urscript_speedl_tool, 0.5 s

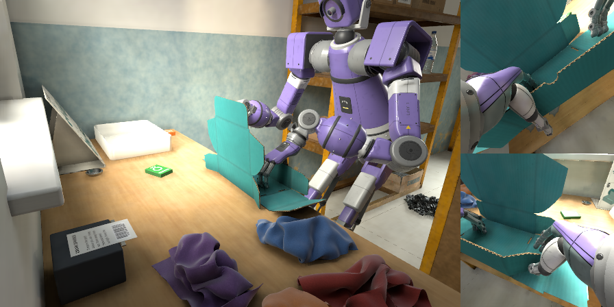R 26 381 1056, 29 87 -40, -81 0 -58, 37, tips 14 20 124, 21 72 126, 4 72 125, -13 72 122. L 152 400 888, -2 100 -1, 90 2 44, 91, tips 15 9 124, 21 -96 125, 3 -98 124, -13 -89 121. Base. Camera 1155, 1 33 94, 100 -2 0

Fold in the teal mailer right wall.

speedl(in_tool([0.099, 0.044, 0.057, -0.01, -0.01, 0.01]), a=5) # right
rq_move(165) # right
set_thumb([0.002, 0.003, 0.001]) # right
set_index([0.000, 0.000, 0.000]) # right
set_middle([0.000, 0.000, 0.000]) # right
set_ring([0.000, 0.000, 0.000]) # right
speedl(in_tool([0.000, 0.000, 0.000, 0.00, 0.00, 0.00]), a=5) # left
rq_move(21) # left
set_thumb([0.000, 0.000, 0.000]) # left
set_index([0.000, 0.000, 0.000]) # left
set_middle([0.000, 0.000, 0.000]) # left
set_ring([0.000, 0.000, 0.000]) # left
set_base([0.000, 0.000, 0.000])
